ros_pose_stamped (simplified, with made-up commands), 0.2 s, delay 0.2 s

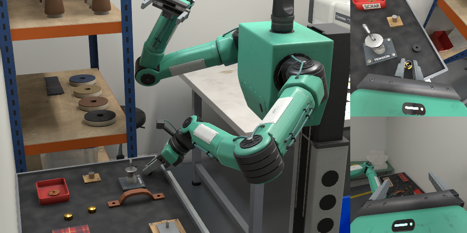R 448 -31 477, 53 84 -11, 81 -46 36, 110. L 529 123 18, 66 -31 -68, -42 -91 1, 21. Camera 792 1690 817, -20 -91 -37, -98 22 -1
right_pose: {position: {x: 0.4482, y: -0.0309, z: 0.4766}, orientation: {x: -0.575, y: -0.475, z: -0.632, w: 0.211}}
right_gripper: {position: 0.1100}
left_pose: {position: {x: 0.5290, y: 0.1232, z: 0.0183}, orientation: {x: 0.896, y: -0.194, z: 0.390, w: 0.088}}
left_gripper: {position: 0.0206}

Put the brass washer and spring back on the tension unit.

right_pose: {position: {x: 0.4483, y: -0.0307, z: 0.4766}, orientation: {x: -0.574, y: -0.475, z: -0.632, w: 0.211}}
left_pose: {position: {x: 0.5327, y: 0.1267, z: 0.0423}, orientation: {x: 0.898, y: -0.186, z: 0.390, w: 0.085}}
left_gripper: {position: 0.0125}
